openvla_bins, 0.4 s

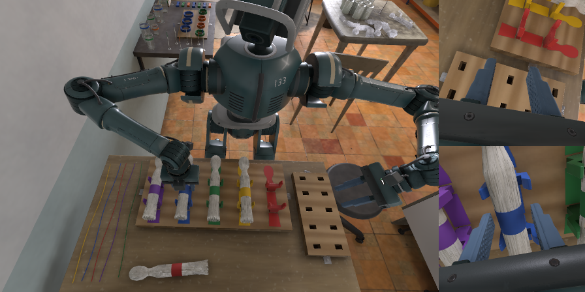R -119 140 736, -2 56 83, 100 2 0, 46. L 360 146 630, -72 43 55, -7 -83 56, 39. Base. Camera 771, 2 -56 -83

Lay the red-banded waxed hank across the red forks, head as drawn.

127 136 96 127 151 166 108 128 128 128 128 128 128 91 128 128 128
